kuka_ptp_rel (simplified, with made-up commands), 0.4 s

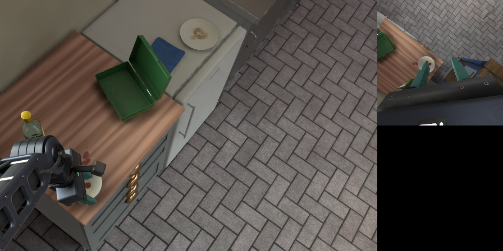R joints -60 -14 -46 139 -40 48 -99, 561 -88 330, 25 -26 -93, -65 -76 4, 55. Camera 363 -348 1326, 43 15 -89, 58 -80 14

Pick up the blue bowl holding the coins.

PTP_REL {A1 -0.93, A2 10.51, A3 10.40, A4 4.06, A5 -9.92, A6 -2.92, A7 34.81}
